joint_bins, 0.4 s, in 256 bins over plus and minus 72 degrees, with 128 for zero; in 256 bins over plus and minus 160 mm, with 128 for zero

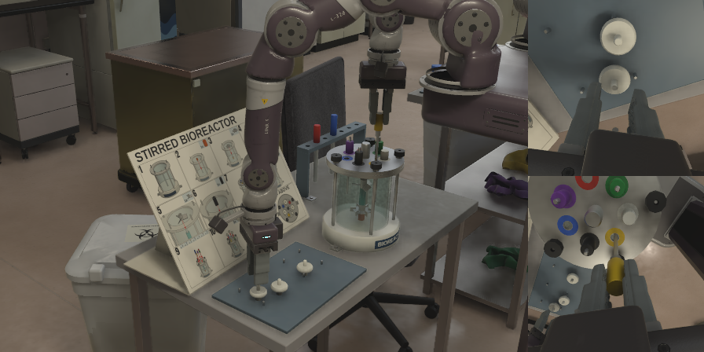R joints -44 22 34 105 0 19 95, 300 41 312, 0 0 -100, -78 -63 0, 17. L joints 39 68 36 72 0 4 -160, 333 411 71, 1 1 -100, -86 51 0, 29. Torso joints 931. Base. Camera -426 1274 782, 60 -69 -40, -76 -65 0

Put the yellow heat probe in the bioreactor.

128 143 134 119 128 116 128 0 128 128 128 128 128 128 128 79 128 128 128 128
